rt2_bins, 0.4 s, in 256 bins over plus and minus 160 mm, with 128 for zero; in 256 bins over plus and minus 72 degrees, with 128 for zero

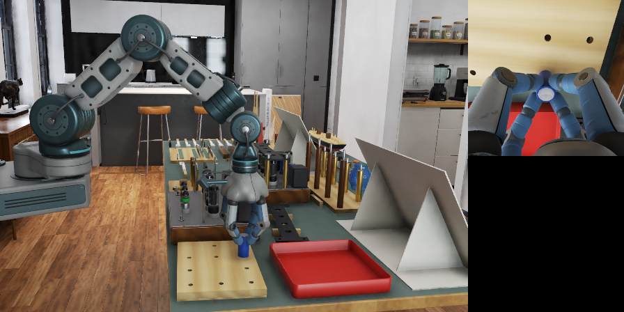R 429 -405 72, 0 -1 -100, 93 38 0, 19, tips 0 -18 157, 18 0 157, 0 20 157, -20 0 157. Base. Camera -113 -1197 470, 53 82 -21, 84 -54 2

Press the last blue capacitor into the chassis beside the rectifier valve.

0 128 128 144 128 128 128 248 128 128 128 128 128 128 128 128 128 128 128 128 128 128 128
